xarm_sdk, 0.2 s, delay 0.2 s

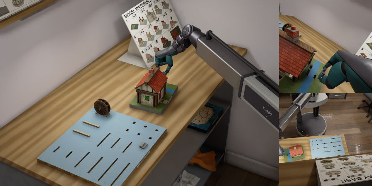R 657 -564 939, 5 21 -98, 98 -18 1, 1, tips 17 32 122, 16 63 122, 7 33 70, -8 28 64, -17 31 56. Base. Camera 344 1084 1954, 20 -80 -56, -97 -24 -2
arm.set_servo_cartesian([657.3, -564.4, 939.5, 179.3, -12.7, 79.5])
arm.set_gripper_position(10)
arm.move_thumb(16.8, 31.8, 122.0)
arm.move_index(16.3, 63.0, 122.4)
arm.move_middle(6.6, 32.7, 70.0)
arm.move_ring(-7.5, 28.4, 63.7)
arm.move_little(-16.7, 31.1, 56.1)
base.move(0.0, 0.0, 0.0)

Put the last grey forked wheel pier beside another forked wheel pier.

arm.set_servo_cartesian([657.1, -564.6, 932.0, 179.3, -12.6, 79.5])
arm.set_gripper_position(0)
arm.move_thumb(18.1, 49.9, 114.9)
arm.move_index(18.4, 46.6, 118.5)
arm.move_middle(6.6, 32.8, 69.8)
arm.move_ring(-7.7, 28.4, 62.5)
arm.move_little(-16.0, 31.2, 56.6)
